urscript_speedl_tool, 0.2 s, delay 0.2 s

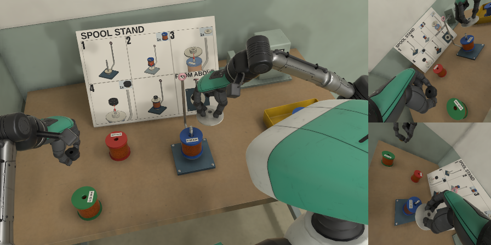R 38 623 638, 1 100 0, -90 0 44, 18, tips 15 32 124, 24 63 125, 6 67 125, -10 43 56, -22 42 50. L -289 608 500, 1 100 1, -19 1 -98, 14, tips 15 -27 124, 15 -67 125, 6 -45 62, -10 -43 56, -22 -42 51. Base. Camera 795, -3 72 69, 100 5 0

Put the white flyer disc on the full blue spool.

speedl(in_tool([0.055, 0.067, 0.005, 0.00, 0.00, 0.00]), a=5) # right
rq_move(246) # right
set_thumb([0.000, 0.000, 0.000]) # right
set_index([0.000, 0.000, 0.000]) # right
set_middle([0.000, 0.000, 0.000]) # right
set_ring([0.000, 0.000, 0.000]) # right
set_little([0.000, 0.000, 0.000]) # right
speedl(in_tool([0.000, 0.000, 0.000, 0.00, 0.00, 0.00]), a=5) # left
rq_move(254) # left
set_thumb([0.000, 0.000, 0.000]) # left
set_index([0.000, 0.000, 0.000]) # left
set_middle([0.000, 0.000, 0.000]) # left
set_ring([0.000, 0.000, 0.000]) # left
set_little([0.000, 0.000, 0.000]) # left
set_base([0.000, 0.000, 0.00])
